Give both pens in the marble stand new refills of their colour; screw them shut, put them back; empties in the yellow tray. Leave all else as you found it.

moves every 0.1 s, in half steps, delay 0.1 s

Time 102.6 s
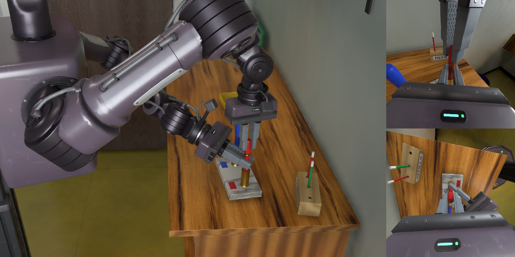C532 R536650472500600500413500451013e510550405 L539661470585536462459500409012e442628566

R498498500500400500500
R498498500500400500500
R498498500500398500500
R498498500502406500500
R498494500502442500500
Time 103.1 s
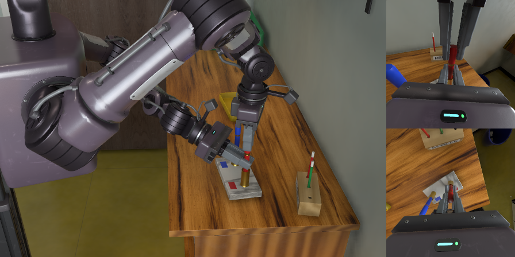C532 R536650472500600500480500402013e507546408 L539661470585536462459500409012e442628566

R498492500500480500500
R498494500
hold
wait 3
R499500496
hold
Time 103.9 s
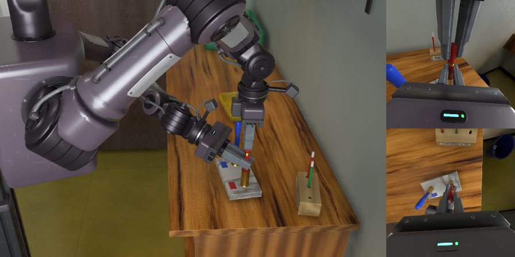C532 R536649472500600500497500400013e505544408 L539661470585536462459500409012e443628565

hold
hold
R498484498 L500500500500500500511
R499468496502500498500
R499454484503506494500
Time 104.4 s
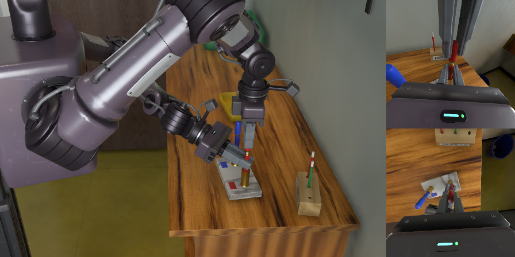C532 R536647471500600500496500400013e505544408 L539661470585536461459500409012e442628566

R496450465506514489500
R494464434513528480500 L496496497
R493482406519542473500e488508362 L496492497
R492494389525546470500e483530345 L496478497
R493498392527544470500e469538353 L494464499
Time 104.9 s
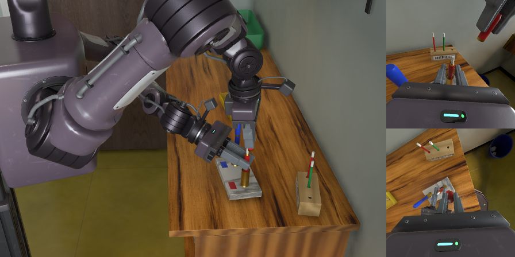C532 R535638452522597512469519407013e498542376 L539659470585536462459500409023e442628566

R491498419522534477500e476546389 L492456501500500500497
R492498450512522486500e490548427 L493454503
R498500477505512493500e499530467 L497470506
L499486504
L500494500
